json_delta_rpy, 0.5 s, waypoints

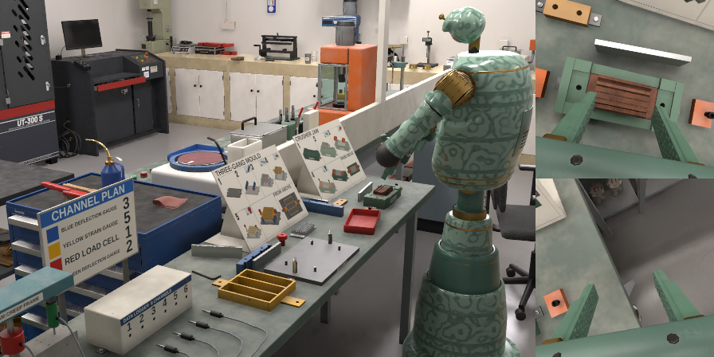R 326 -336 944, 42 -9 -90, -22 -98 0, 66. L 336 -6 917, 42 1 -91, 0 -100 -1, 66. Base. Camera -482 2400 1669, 47 -83 -29, -87 -49 -1

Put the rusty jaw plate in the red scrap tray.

{"right": {"position": {"x": -0.6, "y": 0.9, "z": 1.0}, "rotation": {"roll": 0.0, "pitch": -0.1, "yaw": 0.0}}, "left": {"position": {"x": 0.9, "y": 0.9, "z": -32.9}, "rotation": {"roll": -0.3, "pitch": 0.0, "yaw": 0.1}, "grip": 0.93}, "base": {"forward": 0.4, "left": 0.1, "turn_left": 0.0}}
